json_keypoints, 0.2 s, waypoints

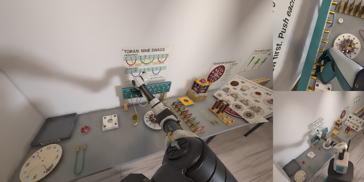R 533 -537 208, 68 32 -66, -42 -57 -71, 1, tips 17 34 106, 18 57 108, 6 45 63, -11 43 56, -22 42 51. Base. Head -45 35. Camera 55 -68 717, 58 -58 -58, -71 -71 0
{"arm": {"points": [451.5, -575.9, 287.5, 537.5, -531.3, 215.8, 528.6, -543.6, 200.7], "thumb": [16.6, 34.4, 105.9], "index": [18.4, 56.8, 108.1], "middle": [6.4, 44.7, 62.8], "ring": [-10.6, 42.7, 56.1], "little": [-21.8, 41.5, 51.1]}, "base": [0.0, 0.0, 0.000], "head": [-0.784, 0.610]}

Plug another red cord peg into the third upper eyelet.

{"arm": {"points": [450.8, -575.9, 287.5, 536.5, -531.6, 215.5, 528.1, -543.2, 201.2], "thumb": [17.1, 33.4, 106.4], "index": [18.4, 57.3, 108.1], "middle": [6.4, 44.8, 63.6], "ring": [-10.3, 42.7, 56.0], "little": [-21.1, 40.7, 51.6]}, "base": [0.2, -0.1, 0.000]}
